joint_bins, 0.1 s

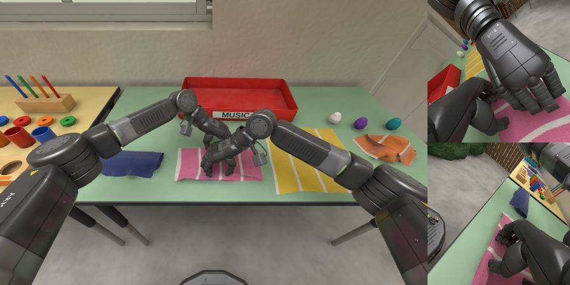R joints 69 30 -66 96 89 -70 -33, 455 -17 21, -6 1 -100, 0 100 1, 41, tips 15 19 124, 21 75 125, 4 75 125, -13 75 122, -27 78 109. L joints 82 17 -78 65 103 -65 -49, 553 -15 22, -5 -2 -100, 0 100 -2, 41, tips 15 -19 124, 21 -75 125, 4 -75 125, -13 -75 121, -28 -77 109. Torso joints 206. Base. Head 0 40. Camera 142 0 512, 68 0 -74, 0 -100 0

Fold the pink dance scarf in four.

128 128 128 128 128 128 128 110 128 128 128 128 128 128 128 128 128 128 128 128 128 128 128 128 128 128 128 128 128 128 109 128 128 128 128 128 128 128 128 128 128 128 128 128 128 128 128 128 128 128 128 128
